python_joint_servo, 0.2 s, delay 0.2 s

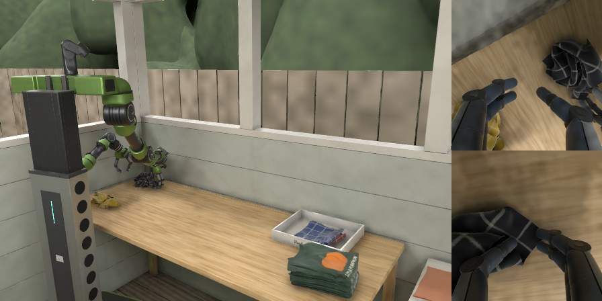R joints -16 38 44 35 -64 112, 670 7 821, -1 -4 -100, -29 -96 4, 29, tips 0 -24 145, 12 23 147, -12 22 147. L joints 3 9 107 28 -83 135, 571 195 937, 8 2 -100, 70 -71 4, 30, tips 0 24 145, 12 -23 147, -12 -23 146. Torso joints 662. Base. Camera -1321 -1398 1659, 88 40 -25, 40 -91 -2
right.servo_j([-0.287, 0.664, 0.766, 0.609, -1.109, 1.961])
right.gripper.move(0.029)
right.move_thumb(0.000, -0.024, 0.145)
right.move_index(0.012, 0.023, 0.147)
right.move_middle(-0.012, 0.022, 0.147)
left.servo_j([0.045, 0.162, 1.864, 0.487, -1.451, 2.359])
left.gripper.move(0.030)
left.move_thumb(0.000, 0.024, 0.145)
left.move_index(0.012, -0.023, 0.147)
left.move_middle(-0.012, -0.023, 0.146)
torso.move(0.662)
base.move(0.000, 0.000, 0.000)

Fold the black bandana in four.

right.servo_j([-0.292, 0.672, 0.748, 0.611, -1.098, 1.958])
right.move_thumb(0.000, -0.024, 0.146)
left.move_thumb(0.000, 0.024, 0.146)
left.move_index(0.012, -0.024, 0.147)
